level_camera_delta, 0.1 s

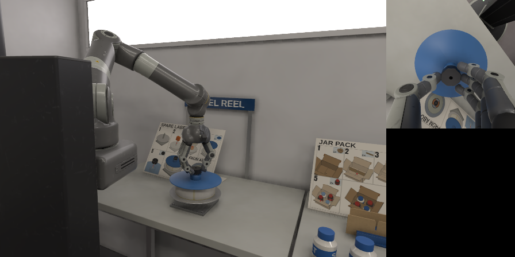R 17 326 985, 0 100 0, -97 0 -23, 43, tips 0 -33 176, 30 23 177, 0 33 179, -30 23 176. Base. Camera 484, 0 17 99, 100 -2 0

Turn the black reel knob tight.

R499494497500499500505t500497499i500504500m500503499r500504500 B500500500
